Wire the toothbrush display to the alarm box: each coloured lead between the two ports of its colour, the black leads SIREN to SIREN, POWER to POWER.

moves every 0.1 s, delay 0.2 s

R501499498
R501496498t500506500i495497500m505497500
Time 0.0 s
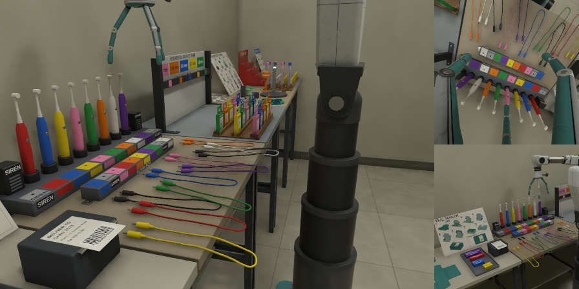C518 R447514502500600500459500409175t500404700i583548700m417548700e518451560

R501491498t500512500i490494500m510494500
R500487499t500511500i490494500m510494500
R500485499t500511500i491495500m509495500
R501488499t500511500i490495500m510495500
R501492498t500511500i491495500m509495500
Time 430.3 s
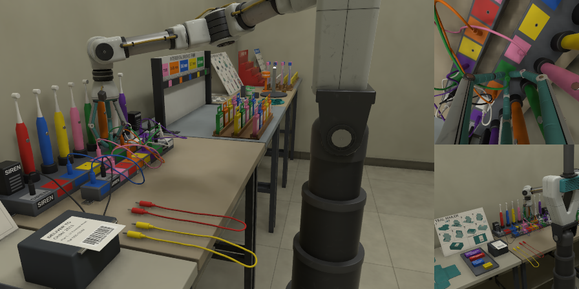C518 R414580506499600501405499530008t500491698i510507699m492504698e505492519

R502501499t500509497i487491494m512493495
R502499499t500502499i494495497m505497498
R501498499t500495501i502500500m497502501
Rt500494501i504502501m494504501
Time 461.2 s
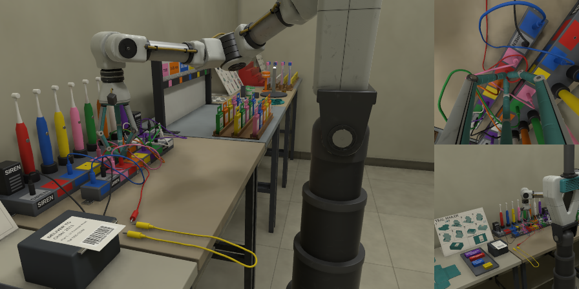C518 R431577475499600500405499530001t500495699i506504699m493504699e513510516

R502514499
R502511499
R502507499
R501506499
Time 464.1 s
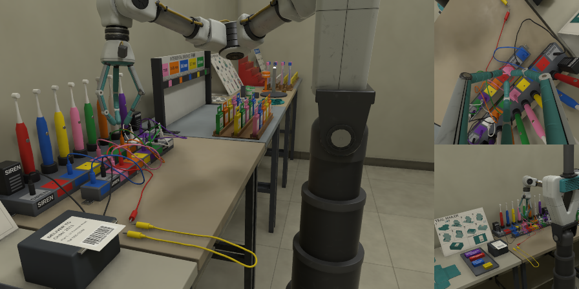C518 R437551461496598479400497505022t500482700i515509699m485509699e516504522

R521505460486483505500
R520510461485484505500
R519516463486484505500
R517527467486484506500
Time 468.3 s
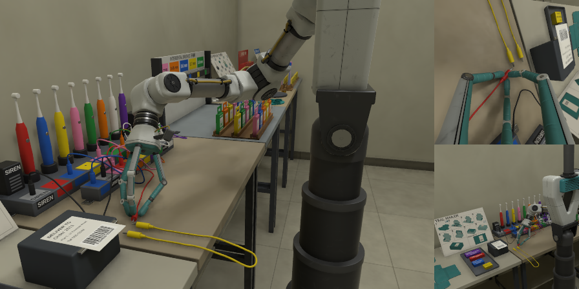C518 R453591418494579439410469469011t500487698i509505697m490507699e535532511

R499484499504510498500
R498482499506516497500
R497481499507519496500
R497480499507521496500
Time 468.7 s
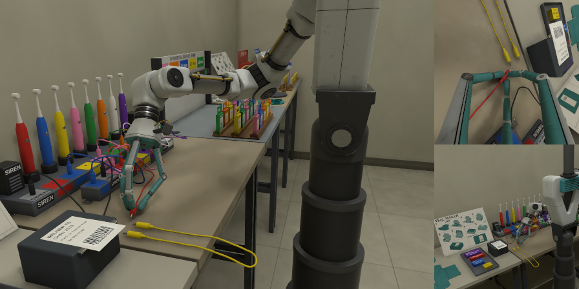C518 R452586418490581443407472477011t500487698i509504697m490507699e535532512

R495481499507521496500m502495499
R492485500505522498500
R489490501503522500500
R488493501502523501500
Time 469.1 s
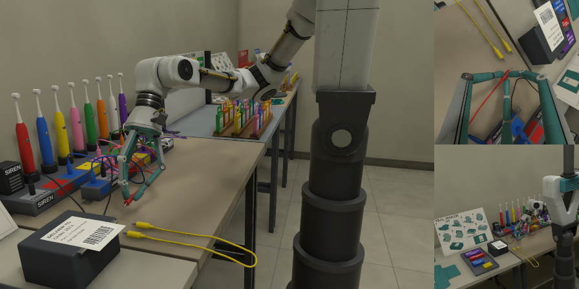C518 R450580419481586453403478499011t500487698i509504697m489506699e534533509

R487494502501523502500
R486495501501523503500
R486496501501523503500
R486495501501523503500e502512484
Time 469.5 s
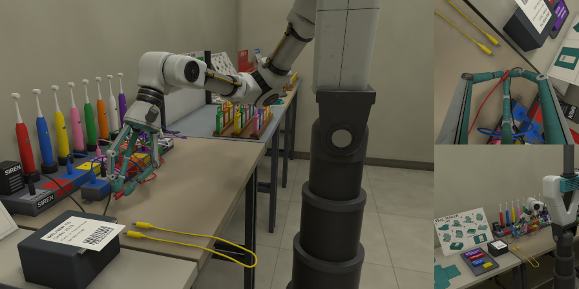C518 R444579421468586462406476525011t500487698i509504697m489506699e536538505

R486495501501523503500
R486495501501523503500
R486496500501523503500
R486496500501523502500
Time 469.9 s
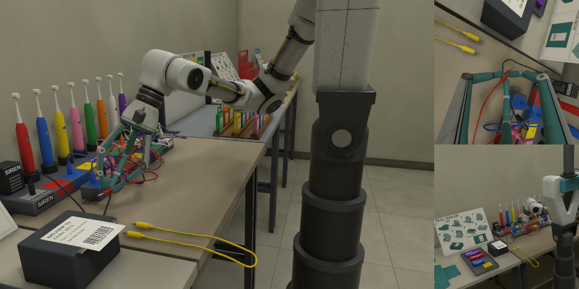C518 R438577422456586473417473550011t500487698i509504697m489506699e536542498

R485496501501523502500
R484495501501523503500
R484495501501523503500
R485495500501523503500e489508471
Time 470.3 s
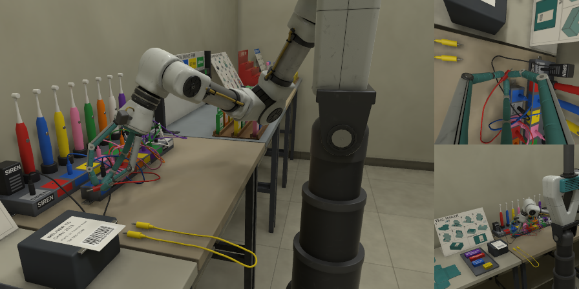C518 R432576424448585487435471570011t500487698i509504697m489506699e534547488

R484495500501524503500e487506471
R481496501501523503500
R476497503501523504500
R468500506500522506500t500503500m504497498
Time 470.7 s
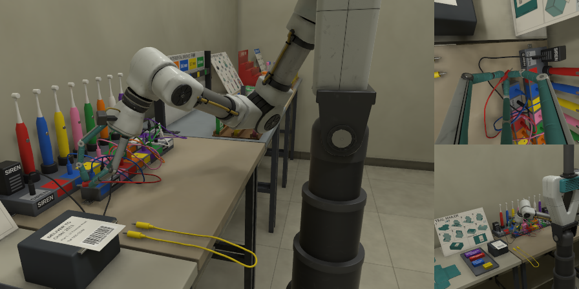C518 R426575426444583503458469585011t500487698i509504697m489506699e530549478

R460504509499520508500
R456508511498516508500e485496485
R458512511498512507500e484494491
R466512509499507505500m502496499
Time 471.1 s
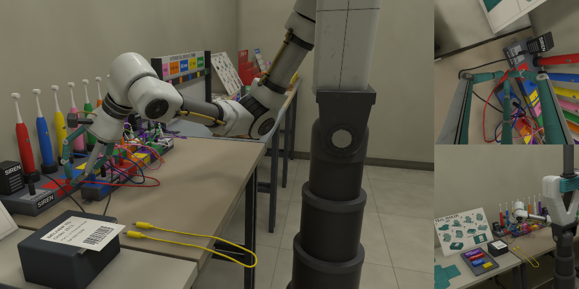C518 R411576430440578517484468593011t500487699i509504697m490507699e524549469

R477510506
R488505503t500504499i499500500m504497499
hold
hold
